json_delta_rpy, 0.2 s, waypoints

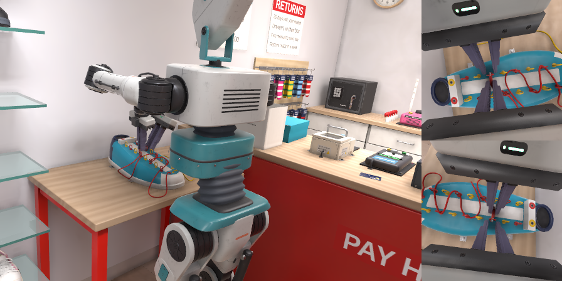R 548 -82 871, 10 42 -90, 98 10 16, 20. L 542 -33 877, 18 -15 -97, -98 -10 -16, 7. Base. Camera -769 788 1357, 70 -67 -26, -67 -74 10

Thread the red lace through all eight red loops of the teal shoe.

{"right": {"position": {"x": 0.3, "y": -0.4, "z": 0.5}, "rotation": {"roll": -0.4, "pitch": 0.1, "yaw": -0.1}}, "left": {"position": {"x": 1.1, "y": -10.8, "z": -0.9}, "rotation": {"roll": -0.4, "pitch": 0.0, "yaw": 0.0}, "grip": 0.00}, "base": {"forward": -0.7, "left": 0.1, "turn_left": 0.0}}
